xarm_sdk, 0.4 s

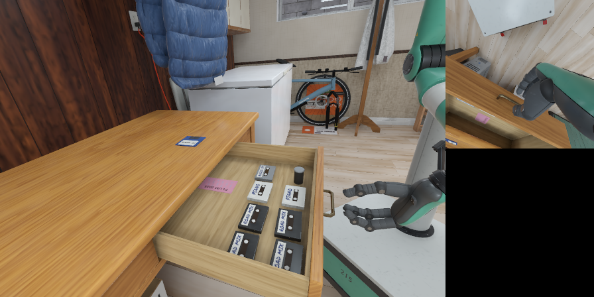R 425 75 54, 68 -72 -14, -10 10 -99, 32, tips 21 32 154, 30 85 155, 6 84 155. Camera 875 359 434, -32 -85 -41, -92 39 -9
arm.set_servo_cartesian([424.8, 74.8, 53.8, -98.2, -0.2, -136.6])
arm.set_gripper_position(228)
arm.move_thumb(21.1, 32.0, 153.5)
arm.move_index(29.6, 84.6, 154.9)
arm.move_middle(5.6, 84.2, 154.7)

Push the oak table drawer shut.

arm.set_servo_cartesian([440.7, 57.0, 41.8, -98.1, 0.1, -136.2])
arm.set_gripper_position(227)
arm.move_thumb(21.4, 32.4, 153.7)
arm.move_index(29.5, 83.8, 154.9)
arm.move_middle(5.6, 84.3, 154.8)
